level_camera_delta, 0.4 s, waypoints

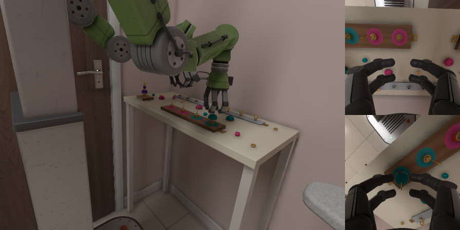R 167 196 640, 0 100 0, -8 0 100, 28, tips 19 -22 130, 18 21 131, -18 21 130, -18 -22 131. L 52 153 869, 0 100 0, -65 0 76, 28, tips 18 22 130, 18 -22 130, -18 -22 131, -18 22 130. Base. Camera 257, 2 32 95, 100 -7 0

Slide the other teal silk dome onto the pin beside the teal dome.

R520476518500486500501i500500500m500500500r500499500 L500500500500500500501t500500500i500500500m500500500r500500500 B500500500
